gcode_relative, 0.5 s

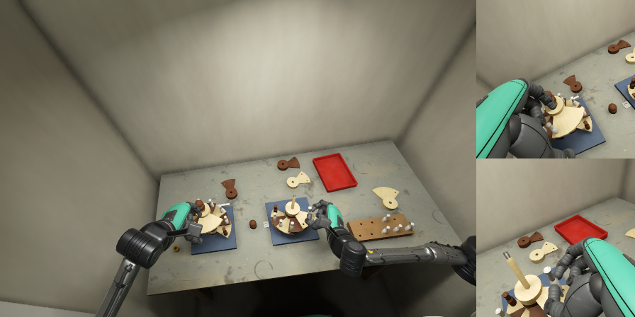R 464 -42 1007, 50 51 -70, 71 -70 0, 1, tips 18 34 106, 19 57 108, 7 45 68, -9 41 60, -21 40 54. L 422 291 1136, 0 -26 -97, -100 1 0, 42, tips 15 -8 124, 15 -86 125, 6 -44 74, -10 -40 66, -22 -39 59. Base. Camera 158 139 1741, 62 2 -79, -11 -99 -12

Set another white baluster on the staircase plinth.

T1 G91 G1 X-7.7 Y20.7 Z-6.9 A5.2 B-5.2 C-5.0 S0.0
